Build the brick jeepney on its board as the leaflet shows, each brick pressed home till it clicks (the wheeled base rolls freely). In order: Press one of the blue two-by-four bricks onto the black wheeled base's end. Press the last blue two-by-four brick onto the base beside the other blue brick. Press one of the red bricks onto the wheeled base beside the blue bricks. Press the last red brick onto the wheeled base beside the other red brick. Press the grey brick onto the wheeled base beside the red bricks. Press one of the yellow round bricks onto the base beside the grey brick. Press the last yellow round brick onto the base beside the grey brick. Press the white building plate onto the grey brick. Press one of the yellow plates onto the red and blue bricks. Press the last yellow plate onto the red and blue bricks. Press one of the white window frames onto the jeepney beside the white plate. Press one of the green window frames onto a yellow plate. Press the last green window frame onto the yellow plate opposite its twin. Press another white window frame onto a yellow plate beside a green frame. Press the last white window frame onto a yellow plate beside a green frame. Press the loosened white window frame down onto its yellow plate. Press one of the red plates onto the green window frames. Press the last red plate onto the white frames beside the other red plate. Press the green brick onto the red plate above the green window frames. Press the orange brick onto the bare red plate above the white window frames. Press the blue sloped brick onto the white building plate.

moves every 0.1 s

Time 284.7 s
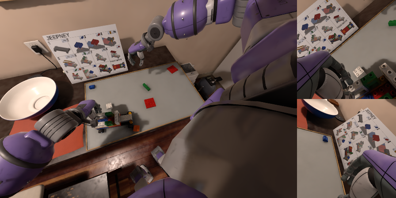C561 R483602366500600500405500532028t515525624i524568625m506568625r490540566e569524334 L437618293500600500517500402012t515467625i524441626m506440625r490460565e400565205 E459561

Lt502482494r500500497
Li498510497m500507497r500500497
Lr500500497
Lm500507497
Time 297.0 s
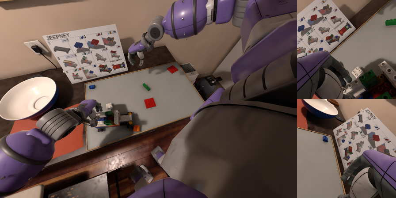C561 R483602366500600500405500532028t515525624i524568625m506568625r490540566e569524334 L436620295500600500513500401025t515474624i524433626m507434625r490460564e400565206 E459561

hold
Lr500500501
hold
Lt500499500
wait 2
Rt500499500i500502501m500499500
Rt500491502i499511503m499491494
Rt500478502i496525502m499478477
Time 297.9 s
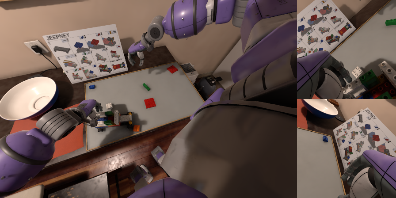C561 R483602366500600500405500532031t515523625i523572627m506566624r490540566e569524334 L436620295500600500513500401025t515473624i524433626m507434625r490460566e400565206 E459561

Rt500469499i496530498m500478462
Rt500473497i494525496m502489462
Rt501483497i495514497m501497474
hold
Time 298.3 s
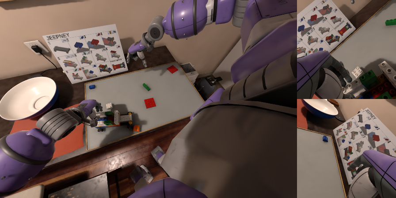C561 R483602366500600500405500532070t515490624i517605624m506545579r490540566e569524334 L436620295500600500513500401025t515473624i524433626m507434625r490460566e400565206 E459561

Rm500499495
Rt500499500
R503504494500504500500t499510501i499495501 L498493499
R507510484500510500500t499512501i499490501e511509495 L494479497
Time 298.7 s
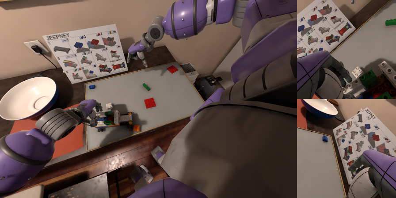C561 R484603365500600500406500534069t515489623i515603625m506544575r490540566e570524334 L436619294500600500513500401025t515473624i524433626m507434625r490460566e400565206 E459561

R511514475500515500500t500514501i500488501 L484469493
R513516471500518500500i500491499 L471467489500499500500
R512516471500518500500i500491492 L461473484e486471473
R512517472500518500500t500501497i500496495 L454480481500499500500
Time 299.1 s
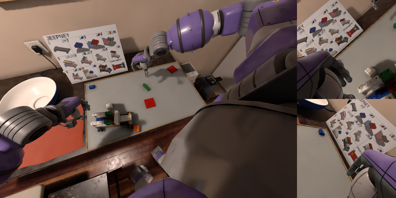C561 R489610354500600500417500555047t515504625i515587624m506544574r490540566e576530331 L425607290500600500514500401024t515473624i524433626m507434625r490460566e394555198 E459561

R512517472500518500500t500502496i500498494 L451487480500498500500
R512517472500518500500t500505492 L451492480
R512518471500518500500t500510499i500492499m500500499 L450495480500499500500
R512518471500518500500t500499501i500500499m500499500 L450498480500498500500
